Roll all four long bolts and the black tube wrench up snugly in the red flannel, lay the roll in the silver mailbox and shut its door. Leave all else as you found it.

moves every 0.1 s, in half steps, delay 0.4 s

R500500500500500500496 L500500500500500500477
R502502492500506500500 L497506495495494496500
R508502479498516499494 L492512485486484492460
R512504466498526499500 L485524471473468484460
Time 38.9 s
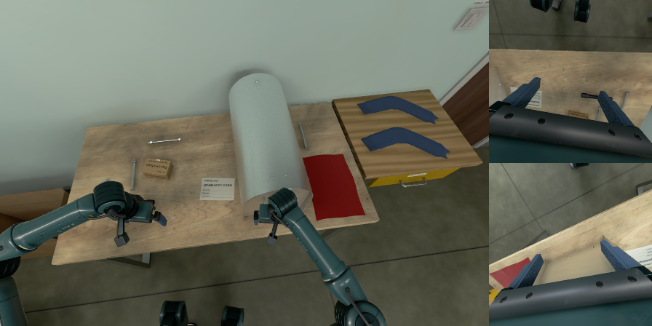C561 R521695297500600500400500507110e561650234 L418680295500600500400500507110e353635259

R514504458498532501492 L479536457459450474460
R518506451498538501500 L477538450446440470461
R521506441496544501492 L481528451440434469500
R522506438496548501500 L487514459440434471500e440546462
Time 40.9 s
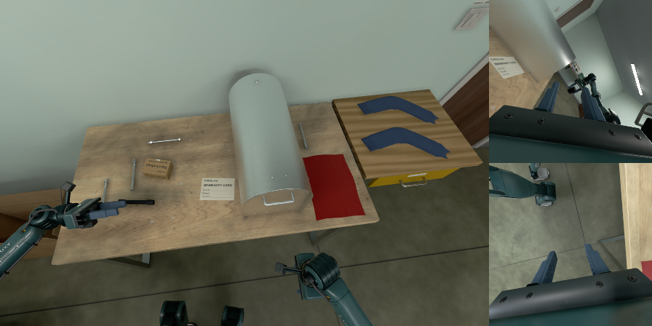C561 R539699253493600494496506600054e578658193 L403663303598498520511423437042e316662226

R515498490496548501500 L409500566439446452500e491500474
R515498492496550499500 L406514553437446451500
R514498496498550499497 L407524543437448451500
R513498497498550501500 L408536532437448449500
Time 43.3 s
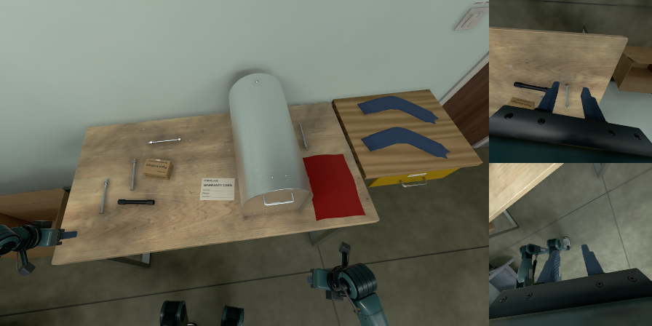C561 R552696253486599501598514489042e579660182 L345696287501597526400500504042e311659208

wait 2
B502499501
B506495502
B512490504
B519486506
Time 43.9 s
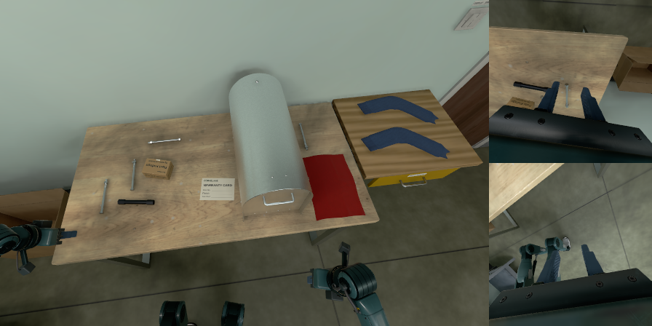C561 R552696253486599501598514489042e579660182 L345696288501597526400500504042e311659209

B525482508
B531477510
B536473512
B540470513
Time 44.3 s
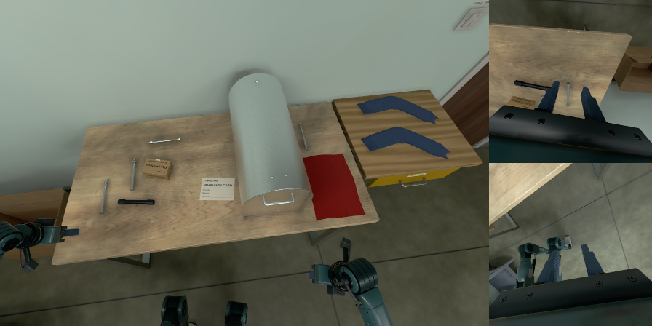C561 R554696257486599501599514490042e581660185 L347696290501597526400500503042e313659210

B543468514
B547466515
B549464516
B551463517
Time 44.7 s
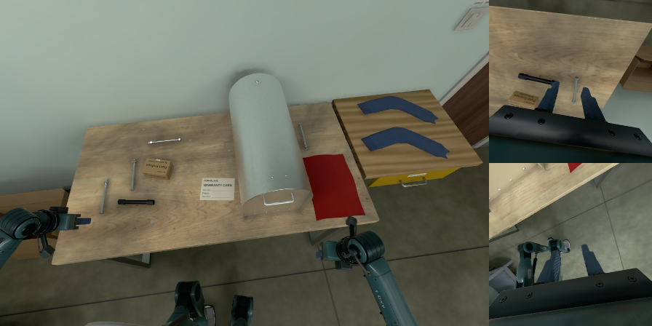C561 R563696274486599501599514493042e590660200 L355696300500597526400500500042e322659218

B551462517
B551462517
B549464516
B547465516
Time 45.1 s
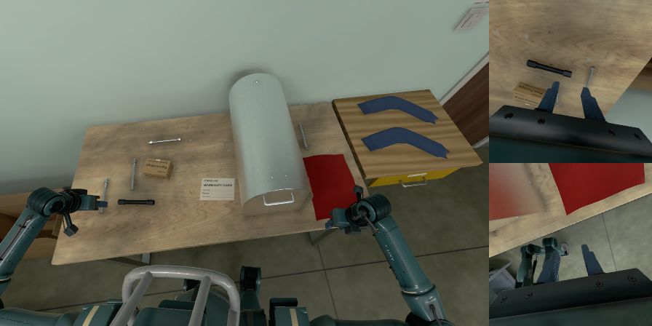C561 R574697298486599500599514498042e605660226 L365696315499597526400500495042e336659231

B545467515
B542469514
B538472512
B533476511
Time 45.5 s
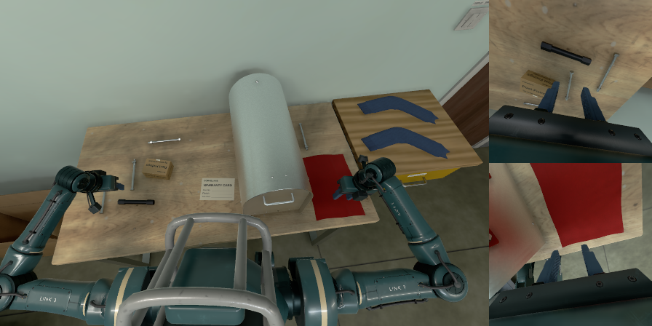C561 R585697325486599499599514503042e619660254 L376696331497597526400500491042e350659246

B527480509
B521484507
B515488505
B509493503
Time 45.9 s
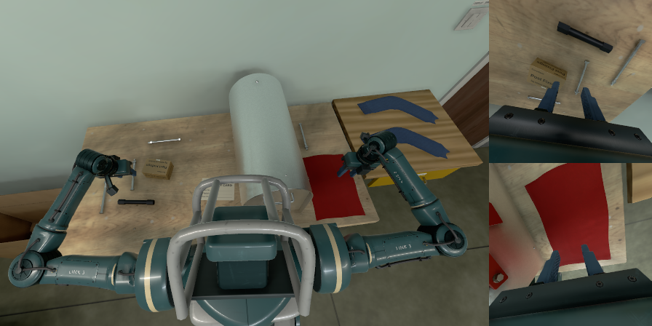C561 R593697347486599499599514507042e631660279 L383696345496597526401500487042e362659260

hold
hold
hold
hold
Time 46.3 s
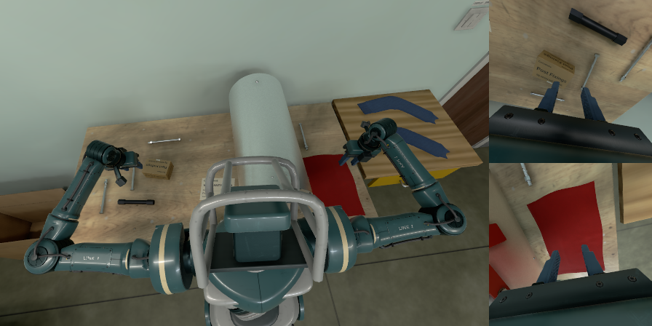C561 R597697358486599499599514509042e636660292 L387696352496597526401500485042e368659267

hold
hold
R492506523 L482506489
R480512550 L463516477
R466520584 L434528461
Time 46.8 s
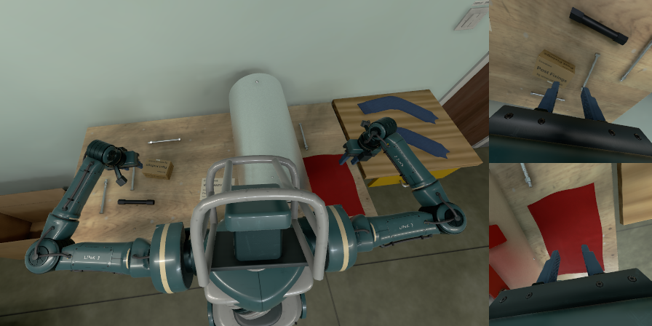C561 R597697358486599499599514509042e637660293 L387696352496597526401500485042e368659267

R457524608 L413536447500498500500
R451528621 L401540437
R448528625501498498500 L399542437
R450528625e429492611 L399540438
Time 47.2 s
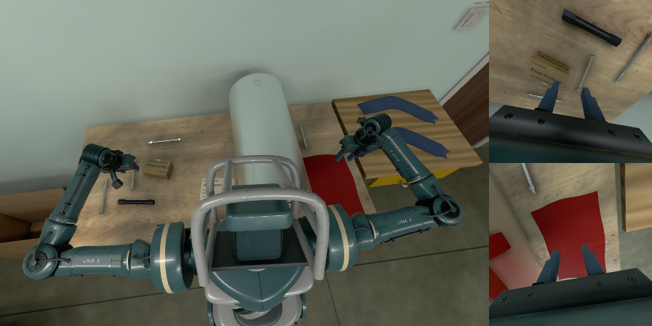C561 R594698365486599499599514509042e636659298 L382699349496597526401500485042e369659264

R450530625 L405540440
R452528626 L426530452499498502500e509504469
R454528620 L451520468e505506481
R462522597 L475508487
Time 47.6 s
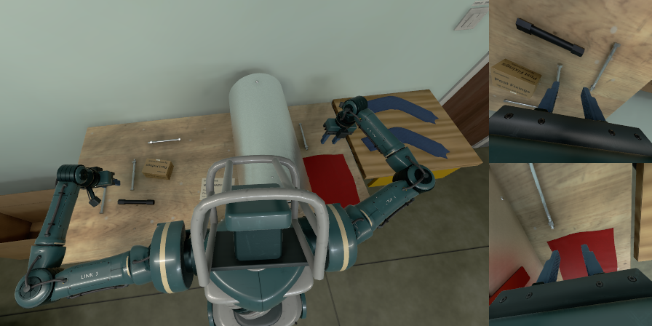C561 R584704391486599497599514509042e626658322 L361707335496597526401500484042e371660249

R473514567 L491504495
R488506534
R497502512
R501500502 L502498501
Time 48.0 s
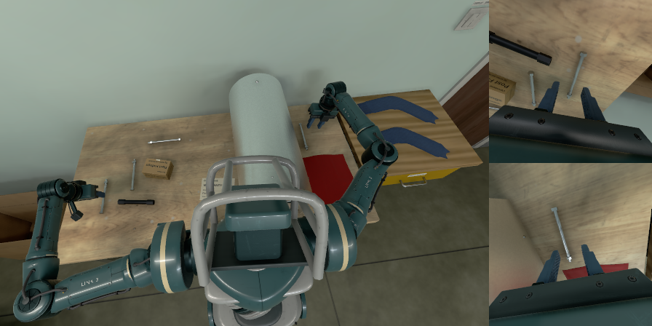C561 R574710416486599497599514509042e607659343 L348713327496597525401500483042e373661242

R502500501502498501500
hold
hold
hold
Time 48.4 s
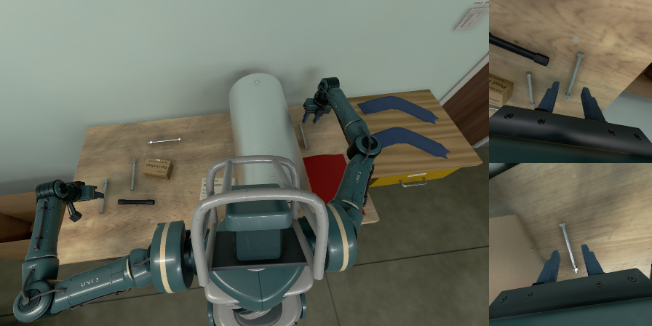C561 R571711422486599498599514510042e596659350 L347713326496597525401500483042e373661241

hold
hold
L501500498
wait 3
R495512488500500500495 L496516505500500500494
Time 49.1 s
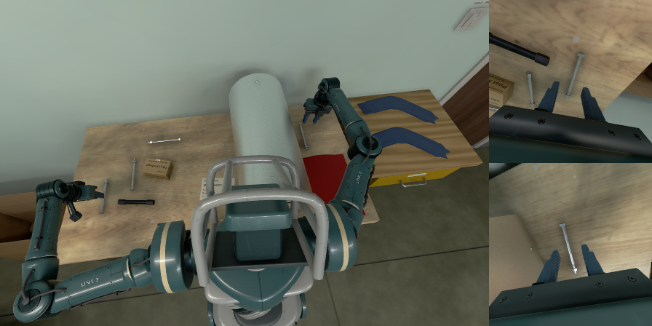C561 R571711422486599499598514511042e596659350 L347713326496597525401500483042e373661241

R493526473500500500486 L491532510500500500485
R489544457 L487554515500502500500
R486558453 L486566519500502500493
R486564463 L488568521
R487560480 L493558519
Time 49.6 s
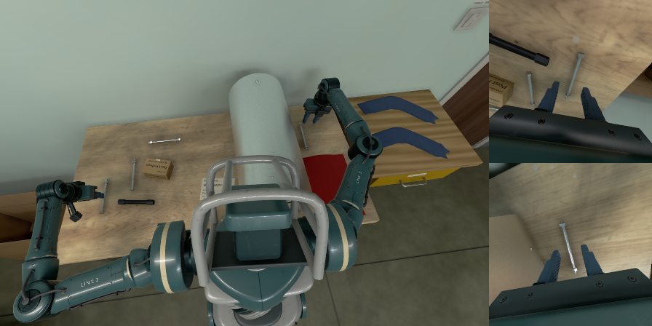C561 R571712421486599499598514511037e598660349 L347714327496597525401500483042e373660242

R492546492 L497542512
R497532497 L499528504
hold
R498510501 L500518500
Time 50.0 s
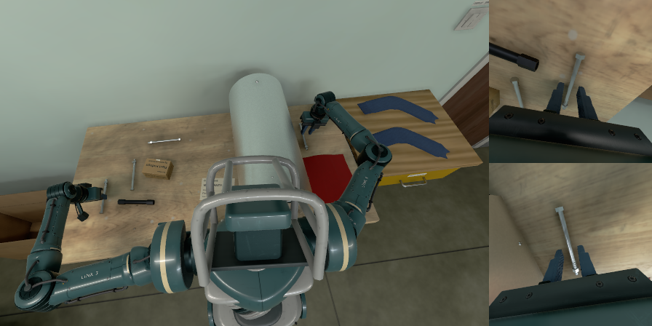C561 R568723413486599499598514510028e605664344 L344727330496597525401500484026e371660247

hold
hold
R499506502 L499510502
R499504502500500500473 L499502502
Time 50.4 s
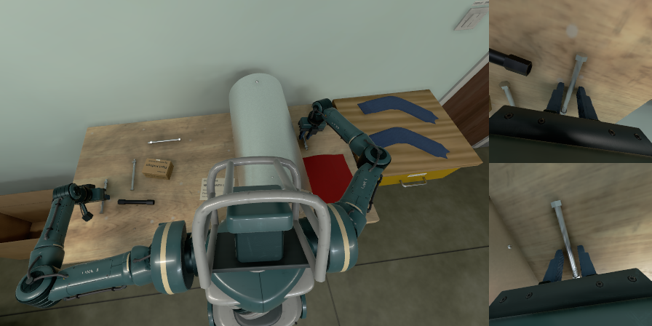C561 R567729412486599499598514510027e605667344 L344731331495596526401500484026e371660249

L499500502
R496502501
hold
L500500500
hold
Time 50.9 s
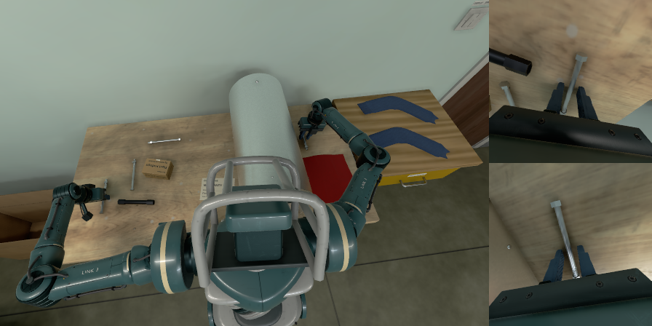C561 R568729412487599499599513510023e605667344 L344731331496597525401500484026e371661249

L500500500500500500474
hold
hold
hold
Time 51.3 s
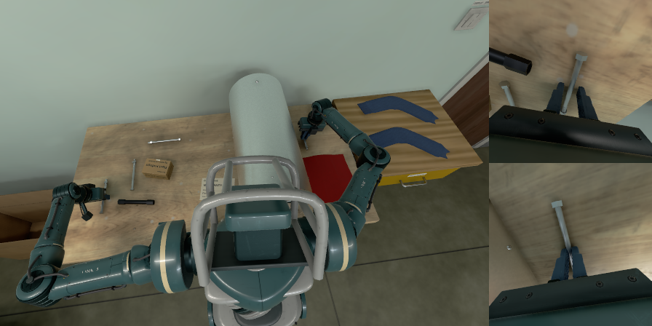C561 R567729412486599499599514510008e605667344 L344731332496597525401500484026e371661249

hold
hold
R500496500
R500478500
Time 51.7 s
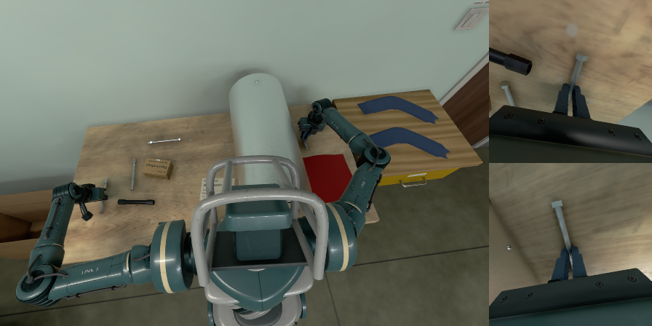C561 R567729412486599499598514510008e605667344 L344731332496597525401500484009e371660249

R501452496500496500500 L500496500
R506428479500484500500 L501476498
R516420459501466498500 L500450500502502501500
R527440435503448497500 L500418500507510504500
R533470420505436495500 L499394502512520508500
R534492414505432495500 L499384502518536516500
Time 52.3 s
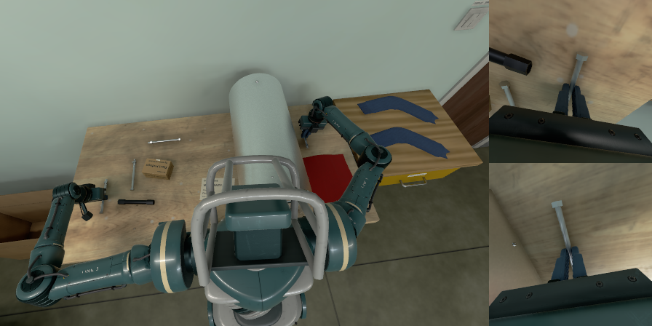C561 R567725411486599499598514512008e606665344 L344731332496597525401500484008e371660249

R534500414503430497500 L501384504525550522500
R535502412503430497500e549494435 L500390506529556523500e512520472
R535502412504430495500 L502398507531558523500e507522481
R534502414504430495500 L502404507530560525500e506518487
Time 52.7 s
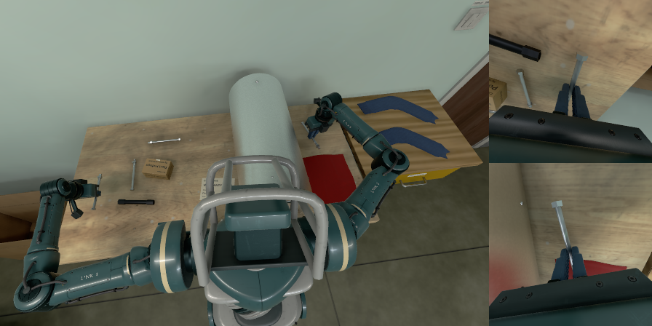C561 R572712399490599498589510544008e616661335 L344715332495595530400498491008e372660245

R534504414504430495500 L507406506530560525500
R534504414505430497500 L515406506532560526500
R533502418505434497500 L525408507532560526500
R527502433503446497500 L542410507532560526500
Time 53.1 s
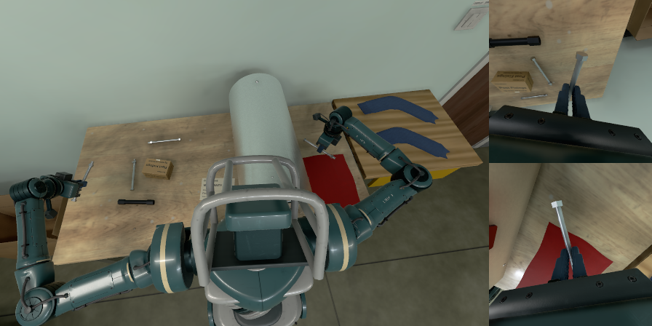C561 R580712381494600497556505583008e627660321 L344692333497586550406481528008e374663239

R519502455501462496500 L558414508531560523500
R510500478501480498500 L580422510531558523500
L603428512531558523500
L619442513527552522500e497510512
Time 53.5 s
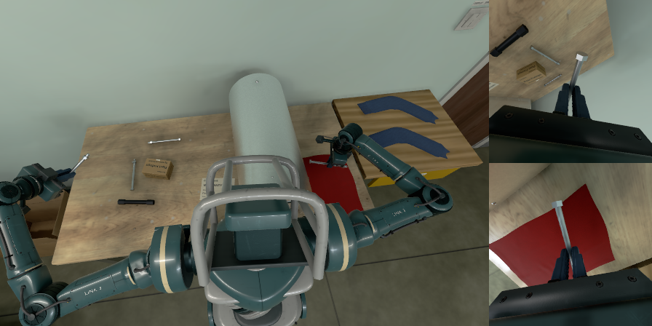C561 R587713363499600500509501600008e634660303 L347672335509573567431456558008e374665239

L627456513522544517500
L634470513519538514500
L637478514517534513500
L636482513516530511500
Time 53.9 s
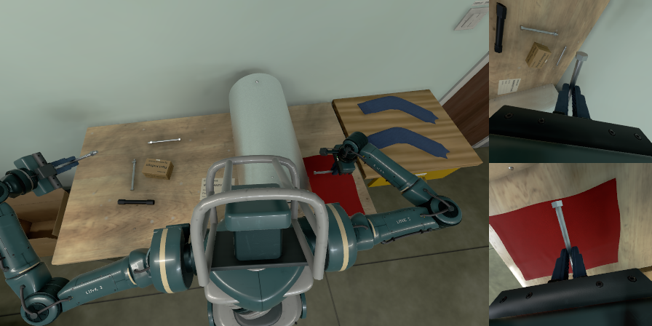C561 R590713356500600500490500600008e636661297 L364655337529560574469432567008e373665241

L636484513514528510500
L636486513514528510500
L636486513514528510500
L636486511514528508500
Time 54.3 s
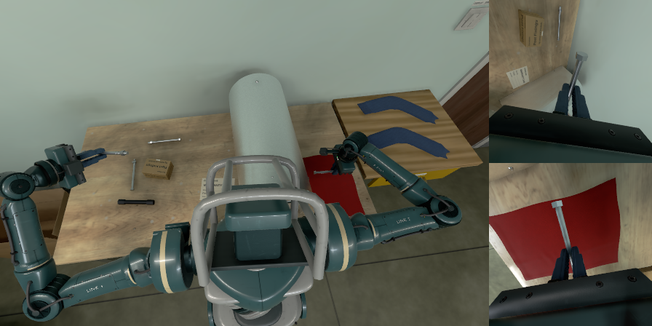C561 R590713357500600500491500600008e636661297 L391648340544554572497421561008e373666243

L636486511514528508500
L634486513514528510500
L634484513514528510500
L636484513514528510500e506442604
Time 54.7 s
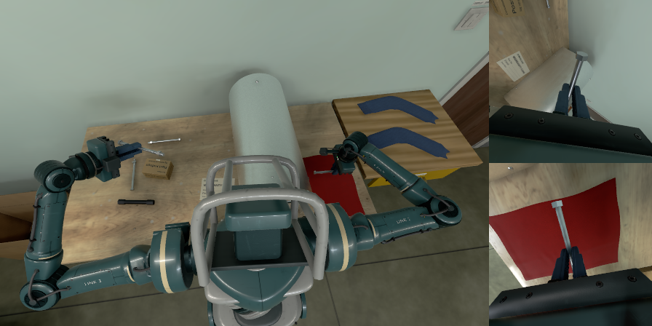C561 R590713357500600500491500600008e636661297 L420644343554551567516415551008e370663250

L634486513514528508500e518438605
L634486511514526508500e530434608
L634486511514526508500
L634484513516528511500
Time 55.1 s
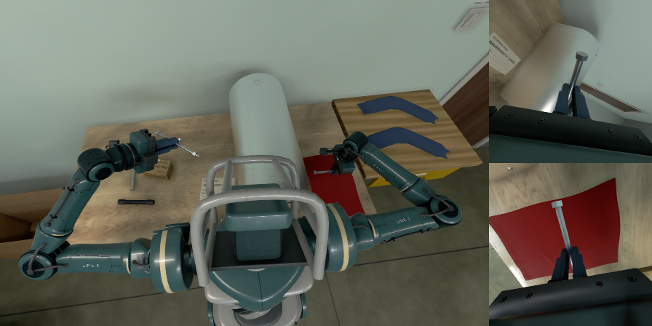C561 R590713357500600500491500600008e636661297 L449641345564549560532413537008e369655268

L636484513516528511500e573438612
L634484513514528508500e584440600
L634484513514528508500e595446591
L634484513514528510500e605452585
